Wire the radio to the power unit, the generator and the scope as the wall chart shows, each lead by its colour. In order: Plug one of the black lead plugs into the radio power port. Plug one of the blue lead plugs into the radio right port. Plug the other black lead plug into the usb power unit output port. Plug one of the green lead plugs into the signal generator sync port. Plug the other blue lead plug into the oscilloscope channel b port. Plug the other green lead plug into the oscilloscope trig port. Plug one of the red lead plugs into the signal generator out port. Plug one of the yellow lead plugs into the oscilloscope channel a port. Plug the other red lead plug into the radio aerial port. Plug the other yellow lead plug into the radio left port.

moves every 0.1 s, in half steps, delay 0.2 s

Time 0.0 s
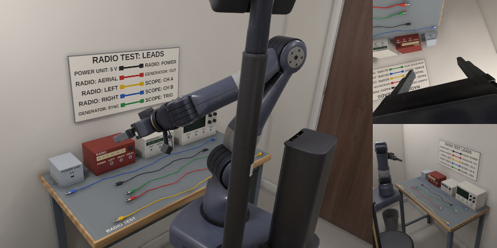C522 R459599470430552550444503418110e571533470

hold
B499495500
B498484500
B496469500
R504498506 B494456499
B493447499
B493443499
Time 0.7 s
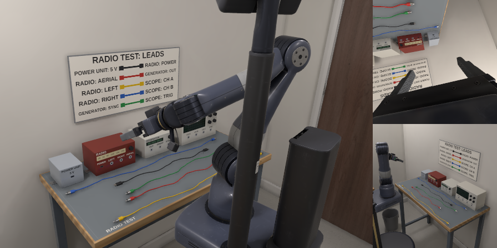C522 R466599476431552550443503418110e576533474

B494447499
B494455499
B496468500
B497481500
hold
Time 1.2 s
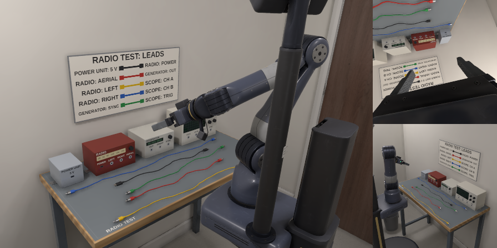C522 R487599495431552550443503418110e597533493

hold
hold
hold
hold
R494510504494506500460
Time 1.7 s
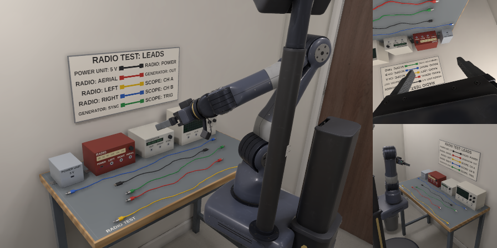C522 R488599496431552550443503418110e600533496

R487520509486512499460
R479530514480518498460
R475536516474522498460
R471542516472524498460
R471542516472524500460
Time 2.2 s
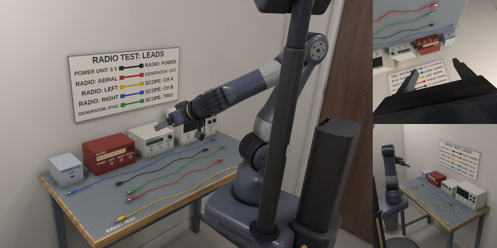C522 R485604499436558550435495424085e596530492

R471542518472524498460
R471542518472524498500
R471542518472524498500
R471540518472524498500
R471540518472524500500
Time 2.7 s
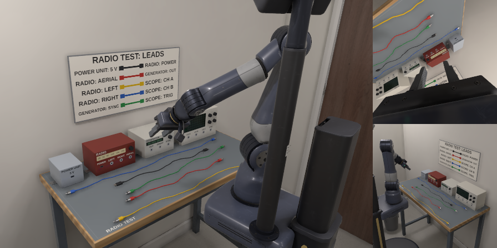C522 R477616503448572546420478445040e579526484

R471540518472524500500
R473540518472524498500
R471540520472524498500
R471540520472524498500
R471540520472524498500
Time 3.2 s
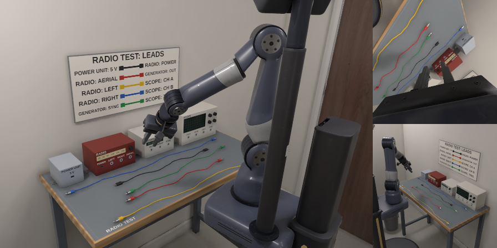C522 R469627508459584536409468473032e562525483

R471540520470524500500
R471540520470524500500
R471540520472524498500
R471540520472524498500
R471540520472524498500
